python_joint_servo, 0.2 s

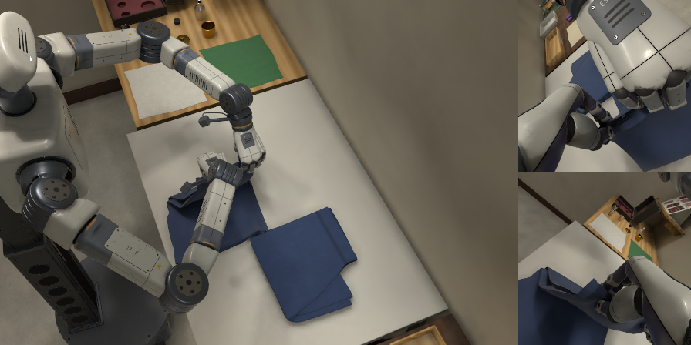R joints 58 42 -76 106 94 -54 -45, 438 -45 181, -1 11 -99, -11 99 11, 2, tips 14 34 125, 22 51 126, 4 51 126, -12 46 121, -27 49 109. L joints 70 19 -83 80 86 -60 -28, 549 -32 182, -2 11 -99, -10 99 11, 1, tips 17 -35 125, 22 -51 126, 8 -52 126, -13 -47 122, -28 -49 109. Torso joints 815. Base. Camera 335 -955 1559, 15 54 -83, 96 -29 -1
right.servo_j([1.015, 0.740, -1.331, 1.856, 1.647, -0.944, -0.780])
right.gripper.move(0.002)
right.move_thumb(0.014, 0.034, 0.125)
right.move_index(0.022, 0.051, 0.126)
right.move_middle(0.004, 0.051, 0.126)
right.move_ring(-0.012, 0.046, 0.121)
right.move_little(-0.027, 0.049, 0.109)
left.servo_j([1.227, 0.332, -1.441, 1.390, 1.495, -1.049, -0.493])
left.gripper.move(0.001)
left.move_thumb(0.017, -0.035, 0.125)
left.move_index(0.022, -0.051, 0.126)
left.move_middle(0.008, -0.052, 0.126)
left.move_ring(-0.013, -0.047, 0.122)
left.move_little(-0.028, -0.049, 0.109)
torso.move(0.815)
base.move(0.000, 0.000, 0.000)

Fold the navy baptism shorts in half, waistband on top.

right.servo_j([0.960, 0.783, -1.316, 1.821, 1.695, -0.927, -0.892])
right.gripper.move(0.001)
right.move_thumb(0.019, 0.072, 0.107)
right.move_index(0.018, 0.030, 0.116)
right.move_middle(0.005, 0.039, 0.120)
right.move_ring(-0.012, 0.044, 0.119)
right.move_little(-0.027, 0.050, 0.109)
left.servo_j([1.210, 0.263, -1.471, 1.319, 1.463, -1.017, -0.491])
left.gripper.move(0.000)
left.move_thumb(0.020, -0.072, 0.107)
left.move_index(0.019, -0.030, 0.116)
left.move_middle(0.005, -0.041, 0.120)
left.move_little(-0.028, -0.050, 0.109)
